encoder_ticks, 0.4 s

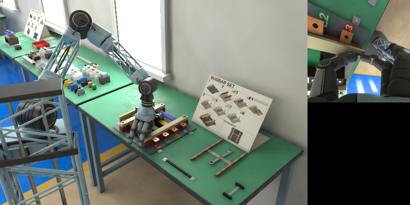R joints 34 50 -61 121 46 51 99, 100 -498 70, -15 15 -98, -72 67 21, 6, tips 0 -16 158, 30 94 176, 0 14 161, -30 94 176. Torso joints 480. Base. Camera -1273 -256 1066, 85 -18 -49, -23 -97 -4
2433,2619,1349,3430,2576,2626,3172,6,0,-16,158,30,94,176,0,14,161,-30,94,176,480,0,0,2048

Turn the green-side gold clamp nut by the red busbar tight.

2433,2617,1353,3431,2573,2619,3159,3,0,-17,159,30,94,176,0,15,161,-30,94,176,480,0,0,2048
